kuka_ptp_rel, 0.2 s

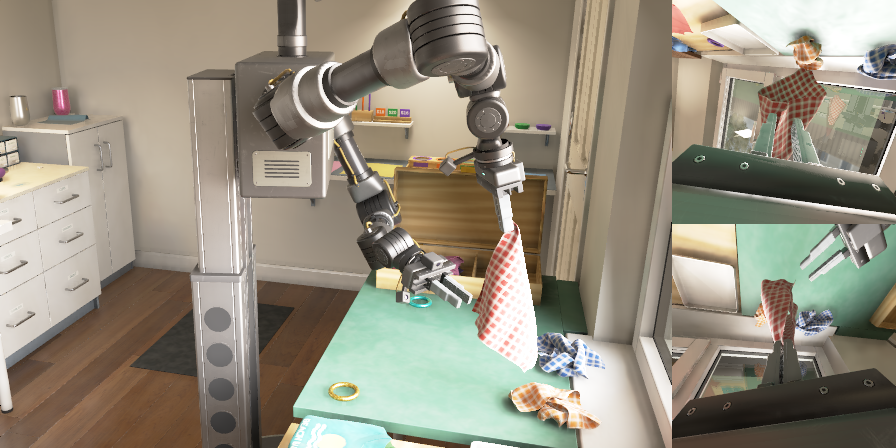R joints 124 44 -121 130 -65 1 162, 472 -281 363, 25 5 -97, -18 98 1, 2. L joints 29 2 -93 97 36 -36 21, 410 -208 178, 64 -73 -25, 75 66 1, 22. Torso joints 802. Base. Camera 209 -1473 742, -4 95 -31, 100 4 1

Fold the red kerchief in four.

R: PTP_REL {A1 0.06, A2 -0.07, A3 0.04, A4 0.05, A5 -0.03, A6 0.04, A7 0.12}
R: GRIP(0.0)
L: PTP_REL {A1 -0.11, A2 -1.98, A3 0.24, A4 -2.89, A5 0.79, A6 0.90, A7 0.47}
